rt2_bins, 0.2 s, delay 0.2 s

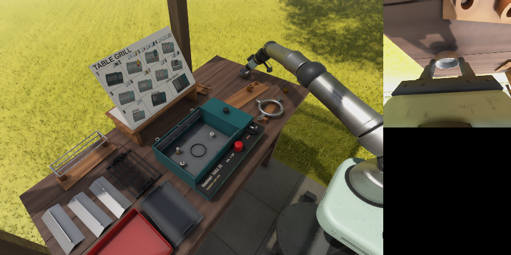R 785 -370 39, 57 1 -82, -1 100 0, 58. Base. Camera 258 635 775, 48 -46 -75, -74 -67 -7

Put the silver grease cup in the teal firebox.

0 119 167 148 129 129 159 126 128 128 128
